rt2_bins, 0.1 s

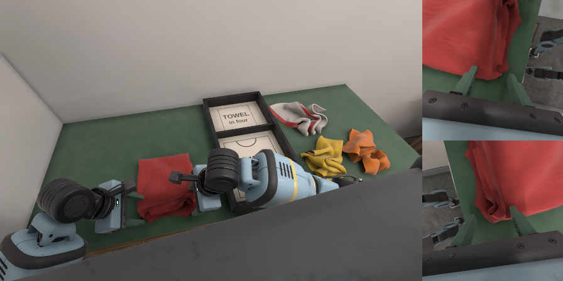R 348 -26 845, 14 33 -93, 99 -5 13, 64. L 359 131 846, 11 -39 -92, -99 6 -14, 58. Base. Head -15 52. Camera 131 -19 1397, 59 -16 -79, -26 -97 0

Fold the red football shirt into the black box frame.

0 128 128 128 128 128 128 106 128 128 128 128 128 128 121 128 128 128 128 128
